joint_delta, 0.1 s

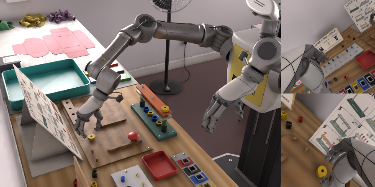R joints 97 41 -104 61 -87 42 -143, 810 -116 41, 0 0 -100, 99 13 0, 45, tips 14 20 134, 25 81 136, 7 81 135, -11 43 71. L joints 76 93 -38 134 90 -87 63, 518 320 296, 0 0 -100, -100 0 0, 104, tips 9 10 133, 25 -112 135, 7 -113 135, -11 -113 131. Torso joints 573. Base. Camera 1088 926 882, -37 -76 -53, -90 44 0

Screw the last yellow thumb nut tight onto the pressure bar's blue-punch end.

R498499499499498498502500t500501500i500499500m500499500r500500499 B500500500
